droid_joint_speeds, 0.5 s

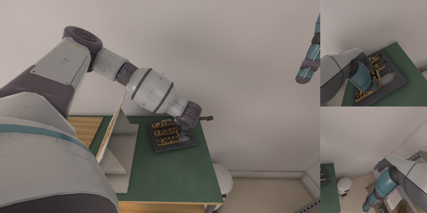R joints 118 20 -63 111 70 -113 81, 598 76 1373, 0 0 -100, 100 0 0, 119, tips 21 -14 152, 30 130 154, 6 130 155. L joints -58 118 48 119 45 -82 128, 607 412 904, 1 2 -100, -52 -86 -2, 21, tips 22 -28 153, 23 -84 155, 9 -56 79. Torso joints 507. Base. Camera 156 65 1492, 53 60 -60, 75 -66 0

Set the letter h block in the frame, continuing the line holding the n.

[-0.01, 0.00, -0.01, 0.00, -0.01, 0.01, -0.01, 0.00, 0.000, 0.000, 0.000, 0.000, 0.000, 0.000, 0.000, 0.000, 0.000, 0.01, 0.18, -0.17, -0.11, 0.06, 0.11, 0.20, 0.95, 0.000, 0.000, 0.000, 0.000, 0.000, 0.000, 0.000, 0.000, 0.000, 0.003, 0.000, 0.000, 0.000]
